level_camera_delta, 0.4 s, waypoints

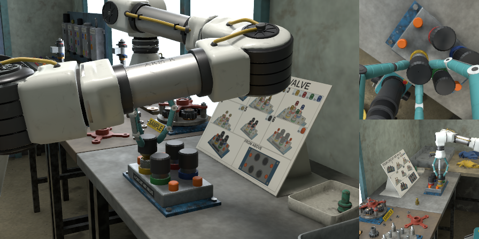R -76 312 1018, 0 100 0, 58 0 -81, 39, tips 0 -25 198, 22 13 199, -23 14 199. Camera 433, 0 25 97, 100 0 0

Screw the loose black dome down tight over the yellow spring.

R500519500500500500485t500515496i478489493m520489493
